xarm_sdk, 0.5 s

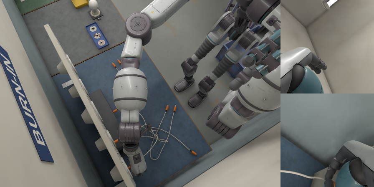R 895 241 931, 25 -6 -97, 28 96 1, 0, tips 24 48 134, 28 65 136, 9 55 82. L 638 270 1646, 96 -6 -26, -26 2 -96, 119, tips 21 14 152, 30 -130 154, 6 -130 154. Base. Camera 912 285 2021, -23 -27 -94, -79 62 2
right.set_servo_cartesian([895.2, 241.5, 930.9, 179.3, 14.7, 163.4])
right.set_gripper_position(0)
right.move_thumb(23.6, 47.8, 134.1)
right.move_index(27.8, 65.4, 136.4)
right.move_middle(9.3, 55.2, 81.9)
left.set_servo_cartesian([638.3, 270.3, 1646.3, -105.3, 0.3, -93.7])
left.set_gripper_position(850)
left.move_thumb(21.4, 13.6, 151.9)
left.move_index(30.0, -129.7, 153.6)
left.move_middle(5.8, -130.2, 154.5)
base.move(0.0, 0.0, 0.0)

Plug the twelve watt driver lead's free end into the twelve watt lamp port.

right.set_servo_cartesian([895.2, 241.5, 932.9, 179.3, 14.7, 163.3])
right.set_gripper_position(33)
right.move_thumb(24.5, 39.6, 132.9)
right.move_index(26.4, 77.1, 135.3)
right.move_middle(8.0, 53.8, 91.5)
left.set_servo_cartesian([640.7, 269.8, 1644.9, -105.4, 0.4, -93.7])
left.move_thumb(21.4, 13.5, 151.9)
left.move_index(30.0, -129.6, 153.6)
left.move_middle(5.8, -130.1, 154.5)
base.move(0.3, 0.0, 0.0)
